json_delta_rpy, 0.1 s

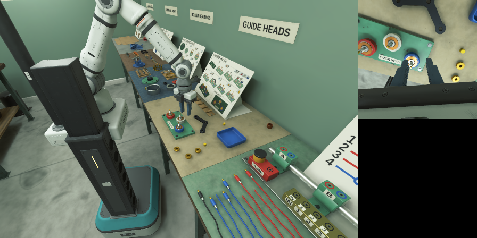R -59 -465 130, 0 0 -100, -75 -66 1, 34. Base. Camera -805 -400 637, 80 -3 -59, -8 -99 -6

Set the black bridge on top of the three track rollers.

{"arm": {"position": {"x": 4.8, "y": -22.2, "z": -1.9}, "rotation": {"roll": 0.0, "pitch": -0.1, "yaw": 3.4}}}
